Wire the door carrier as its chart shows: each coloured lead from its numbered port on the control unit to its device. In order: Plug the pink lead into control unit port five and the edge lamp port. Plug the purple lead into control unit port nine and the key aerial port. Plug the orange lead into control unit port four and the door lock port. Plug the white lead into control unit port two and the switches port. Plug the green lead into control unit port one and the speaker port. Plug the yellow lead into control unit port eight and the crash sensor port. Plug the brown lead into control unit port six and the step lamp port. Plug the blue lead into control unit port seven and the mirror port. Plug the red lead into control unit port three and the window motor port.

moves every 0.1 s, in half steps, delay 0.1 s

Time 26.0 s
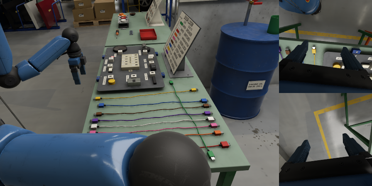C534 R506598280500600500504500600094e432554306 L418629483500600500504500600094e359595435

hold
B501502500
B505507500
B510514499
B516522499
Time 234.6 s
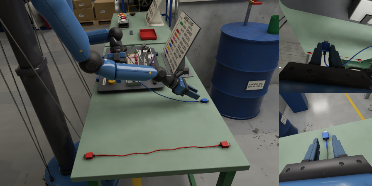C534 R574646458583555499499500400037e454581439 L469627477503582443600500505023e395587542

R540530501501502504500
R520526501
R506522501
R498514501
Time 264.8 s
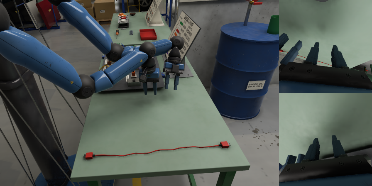C534 R515642455508600502402507516037e443600414 L536640461482586453597523505037e467597492

R565506398497504490500 L471504425507478527500
R560506394497504490500 L470504426508480529500
R555506390496504488500 L470502426510480527500
R549504386496504488500 L468502427511480526500
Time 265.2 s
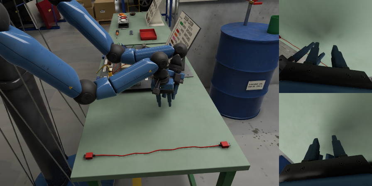C534 R528643435515599501403514518037e446601407 L530641447472584454589541520037e468596487

R543502384495504489500 L465502429512480528500
R537500383495504489500 L461500432512482528500
R532498382493504490500 L458498434516482526500
R526496381493504490500 L457498435517482524500
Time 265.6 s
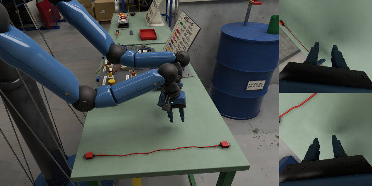C534 R538644409523597498405523521037e447601398 L522642430461581457574555537037e469594479

R519496378493504490500 L453500438517482524500
R514498378491504491500 L452498439517482524500
R508498377490504493500 L451496441519482523500
R502496376490504493500 L450496443521484522500
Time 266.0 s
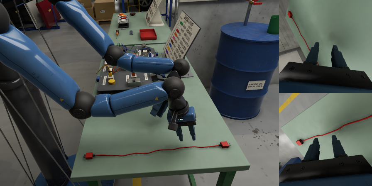C534 R543643378530595491407531522037e447602386 L511641414450578463554562557037e468592469

R495496376488504494500 L446496445522484524500
R489496378488504494500 L444496449523484523500
R482498378489504495500 L443498450524484520500
R478496379488504496500 L443498450526484519500
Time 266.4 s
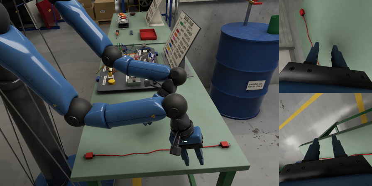C534 R543643354533593484409536522037e446602379 L501641404442575469538559572037e466590463

R472496380487506495500 L442498453526486519500
R466498379488506496500 L440500457527486518500
R460498381486504498500 L437500459529486516500
R455496385484504499500 L438500461529486516500
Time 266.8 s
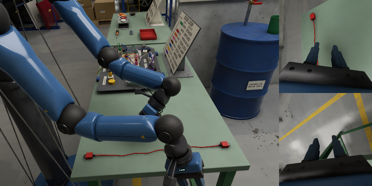C534 R536643327535590474411541522037e443603371 L487641393435572477521546586037e463588455

R449500387486504500500 L437502464529486516500
R446506389486506500500 L434502466529486514500
R438512392486506500500 L432502467531486512500
R433514395487504502500 L432504470533488511500
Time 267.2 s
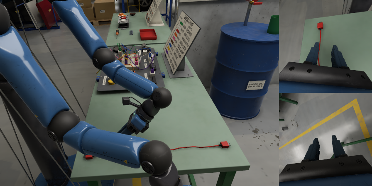C534 R526643301534587464412543520037e438603364 L473641385428568486507527596037e460586448

R427516397485504503500 L433506471531488510500
R430516408485506503500 L437506476530488508500
R456512445 L462504488519494506500
hold
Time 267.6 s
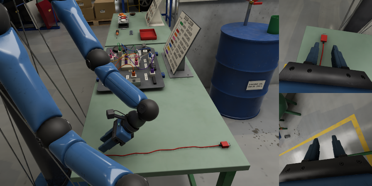C534 R510647278531583454412544519037e432604359 L458643378424565496496502600037e455584442

R501498502 L501500502
hold
hold
hold
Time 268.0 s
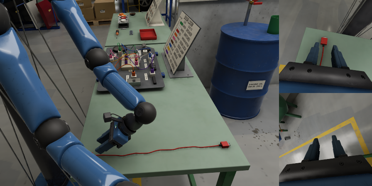C534 R509647276531583453412544519037e432604358 L457643378423564497496500600037e455583440

L497498500
L497498500
hold
L500500500
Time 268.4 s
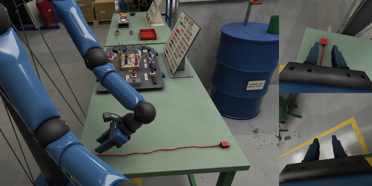C534 R509647276531583453412544519037e432604358 L457643378423564497496500600037e455583441

hold
hold
L475518496500496497500
L454534494
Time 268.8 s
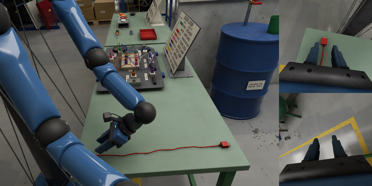C534 R509647276531583453412544519037e432604358 L457643378423564497496500600037e455583440

L458534496500498500500
L475528496498498504500
L486524498499498508500
L494518499500498510500
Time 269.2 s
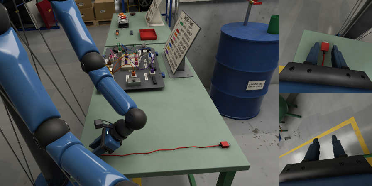C534 R508647276531583453412544519037e432604358 L448651377423563495493500600037e451586441

hold
hold
hold
L498500501500500500463
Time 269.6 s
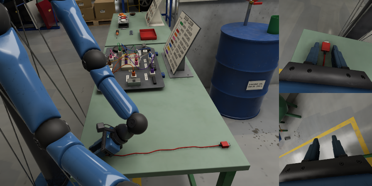C534 R509647276531583453412544519037e432604358 L448652376420560494492500600037e452583439

hold
hold
hold
hold
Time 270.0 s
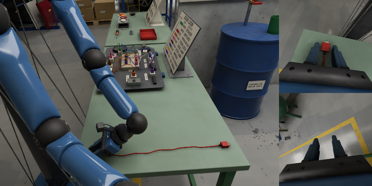C534 R509647276531583453412544519037e432604358 L448652376420560494492500600037e452583439

hold
hold
hold
L502490496500502490500
L505480494502502482500
